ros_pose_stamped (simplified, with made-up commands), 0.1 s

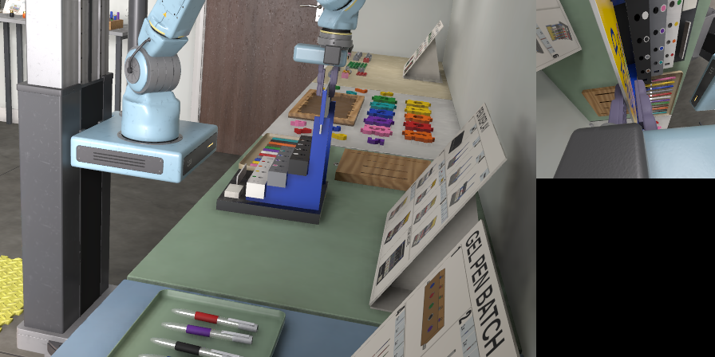R 530 -236 249, 0 -1 -100, -100 -5 0, 12. Base. Camera 667 -1573 494, -17 93 -31, 97 21 9
pose: {position: {x: 0.5299, y: -0.2357, z: 0.2491}, orientation: {x: 0.725, y: -0.689, z: 0.001, w: 0.003}}
gripper: {position: 0.0120}
base: {forward: 0.0000, left: 0.0000, turn_left: 0.000}

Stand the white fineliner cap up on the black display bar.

pose: {position: {x: 0.5325, y: -0.2360, z: 0.2499}, orientation: {x: 0.725, y: -0.689, z: 0.002, w: 0.003}}
base: {forward: 0.0000, left: -0.0002, turn_left: 0.000}
